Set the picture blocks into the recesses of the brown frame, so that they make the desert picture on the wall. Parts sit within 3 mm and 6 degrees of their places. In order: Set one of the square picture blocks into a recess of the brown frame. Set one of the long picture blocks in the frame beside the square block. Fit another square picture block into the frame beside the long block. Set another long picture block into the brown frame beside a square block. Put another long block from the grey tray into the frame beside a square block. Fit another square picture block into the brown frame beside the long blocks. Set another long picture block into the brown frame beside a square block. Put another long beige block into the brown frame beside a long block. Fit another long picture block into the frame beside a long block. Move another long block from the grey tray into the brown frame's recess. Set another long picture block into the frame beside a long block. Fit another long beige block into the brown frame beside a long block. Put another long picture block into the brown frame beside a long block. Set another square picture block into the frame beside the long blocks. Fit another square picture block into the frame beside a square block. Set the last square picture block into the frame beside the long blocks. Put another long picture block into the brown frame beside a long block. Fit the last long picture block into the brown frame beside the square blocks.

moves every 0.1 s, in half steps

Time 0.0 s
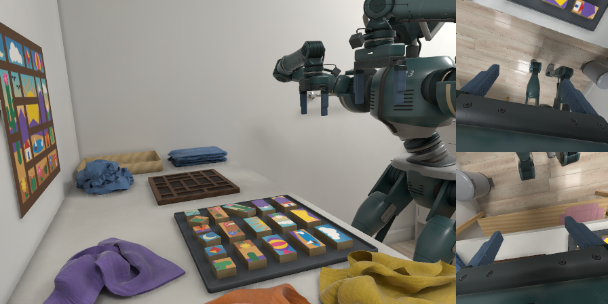C511 R575525546499600500535500406110e564483619 L590513451500600500464500593110e656471418

hold
B503501504
B512503513
B525506526
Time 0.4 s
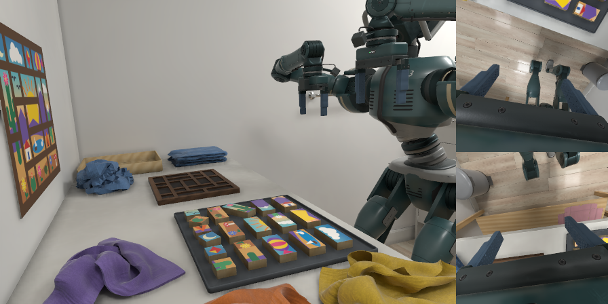C511 R573525542499600499537500407110e561483616 L590513448499600499462500593110e656471416

B538510538
B548513549
B555515557
B560517563
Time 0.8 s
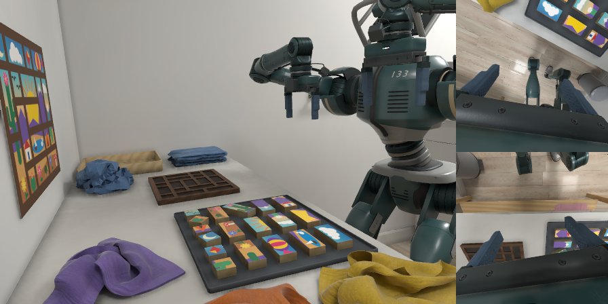C511 R559525519499600499549500413110e536483590 L588513428500600500451500587110e658471405

B562518565
B562518565
B560517563
B554515557
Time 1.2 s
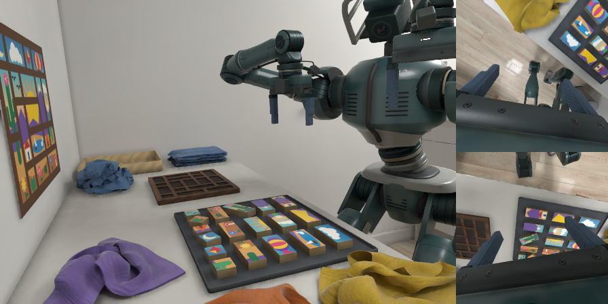C511 R544525482500600500564500424110e508483548 L589513398500600500435500576110e662471389

B546513548
B536510538
B524506526
B512503513
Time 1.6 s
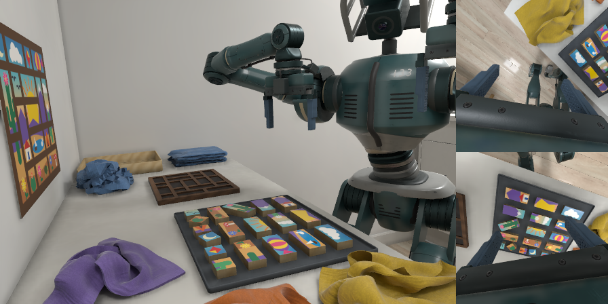C511 R538525457500600500573500432110e495483519 L594513380500600500426500567110e667471380

hold
hold
hold
hold
hold
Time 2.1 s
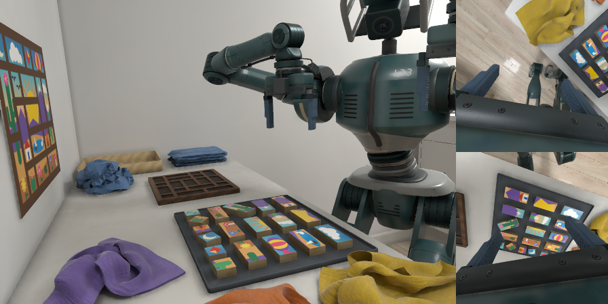C511 R538525458500600499573500432110e495483518 L594513380500600500426500567110e667471379

hold
hold
R497500492499506498500
R488502479498516497500
R477506460497530495500e497514485
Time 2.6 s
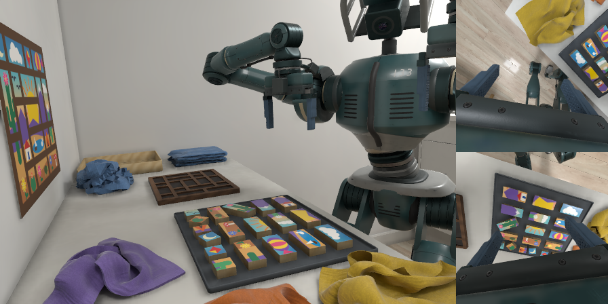C511 R537525456501600498570498428110e495483518 L594513380500600500426500567110e667471379

R464510442497546495500e496522473
R451516430497560492500e497524471
R438526422497570492500e495532469
R424538419497580492500e496540466
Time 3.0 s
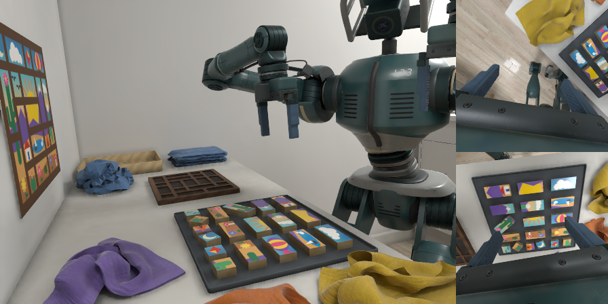C511 R527529442505600495535494406110e494488511 L594513380500600500426500567110e667471379

R413552422500586493500e498542465
R406562429502590496500e500542466
R401572440506592498500e502546464
R402580454507588500500e503548469
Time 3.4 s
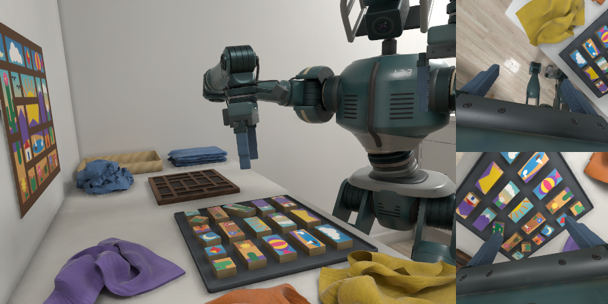C511 R508541427506600494470496405110e494498504 L594513380500600500426500567110e667471379

R408580469507580503500e503546473
R417578483508572504500e505542482
R431570492508562504500e505536482
R447554498506546505500e505526487
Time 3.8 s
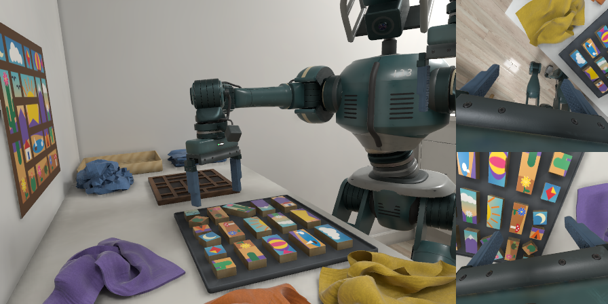C511 R490557422502600498426500433110e495506498 L594513380500600500426500567110e667471379

R464538501503532505500e503516493
R482520503502516503500e502512499
R494506502e500502500
R498500501500500500500
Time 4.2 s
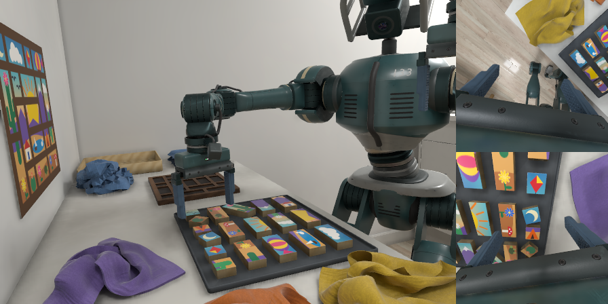C511 R485563423500600500417500445110e495509497 L594513380500600500426500567110e667471379

hold
hold
hold
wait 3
R500508500500500500460
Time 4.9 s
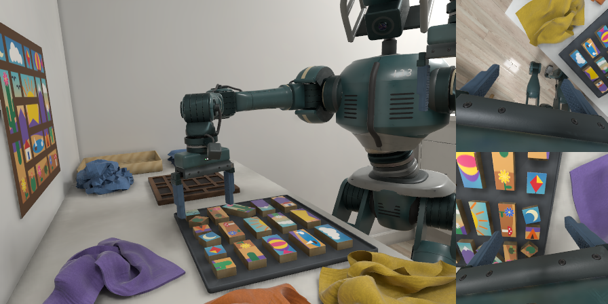C511 R485562423500600500417500445110e495509497 L594513380500600500426500567110e667471379

R503522500500500500460
R503544500498500501460
R502556499
R502548499
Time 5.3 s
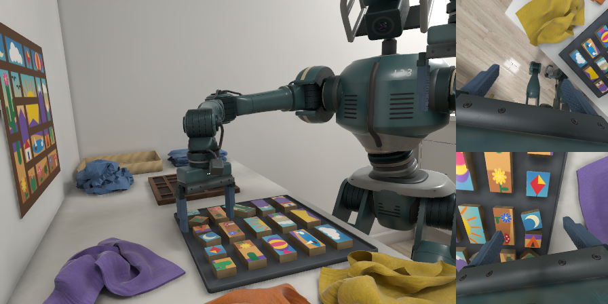C511 R486570423500600499417499445105e495512498 L594513380500600500426500567110e667471379

R502530499500500500460
R502514499500500500460
R500504500500500500460
R500500500500500500467
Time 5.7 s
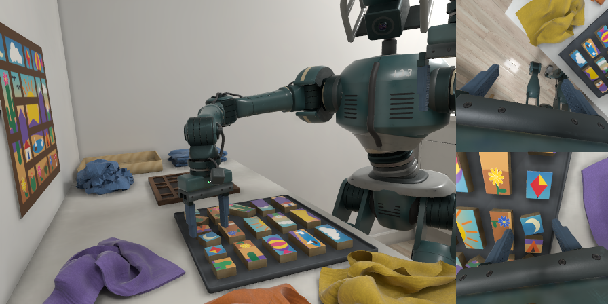C511 R486574423500600500417499445069e496514497 L594513380500600500426500567110e667471379

hold
hold
hold
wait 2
R500508500
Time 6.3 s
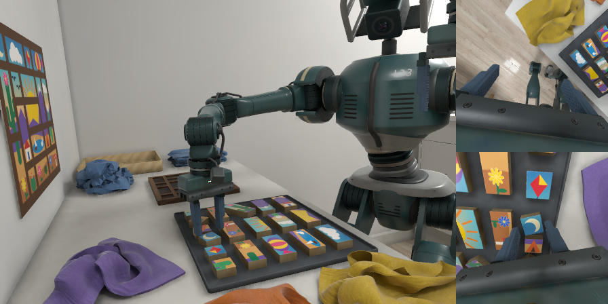C511 R486574423500600500417499445045e495514497 L594513380500600500426500567110e667471379

R500518500
R500524500
R500520500500500500487
R500514500
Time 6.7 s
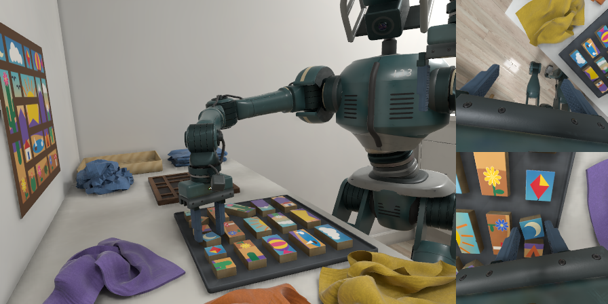C511 R486578423500600500417500445044e496516497 L594513380500600500426500567110e667471379

R500508500
hold
hold
R500504500500500500495
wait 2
R500484500 L505500497
R498462501 L511500492
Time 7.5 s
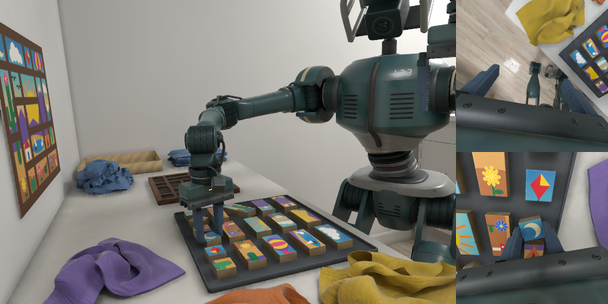C511 R486579423500600500417500445036e496516497 L594513380500600500426500567110e668472379

R494448509500492500500 L524500486
R489450522500482500500 L533500481
R481462545500472500500 L537500476
R472474564500466500500 L536500478
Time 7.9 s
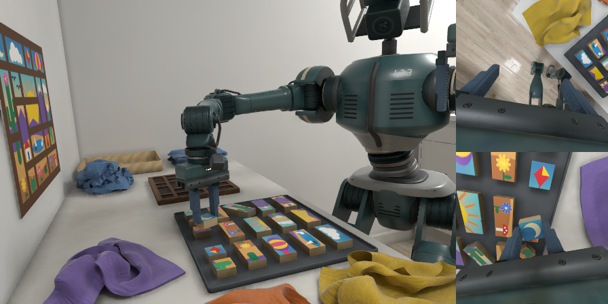C511 R483568428499600499424499435036e494511502 L601513376500600500426500567110e673475379

R463488582500462500500 L526500484
R456496594500462500500 L516500491
R455500600502462499500 L508498494
R457500599502460499500
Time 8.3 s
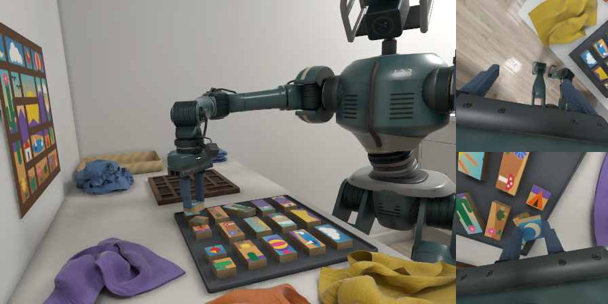C511 R476566444499600499442499419036e491510521 L604513374500600500426500567110e677477379

R457500599502460499500 L500500500
R455500600500462500500
R456500597500462500500
R454500598500460500500
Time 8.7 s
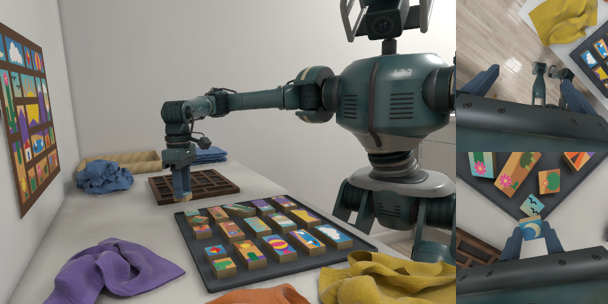C511 R467566465499600499467499405036e492510539 L605513373500600500426500567110e677477379

R454500598500460500500
R455500600500462500500
R455500600500462500500
R457502596501460502500
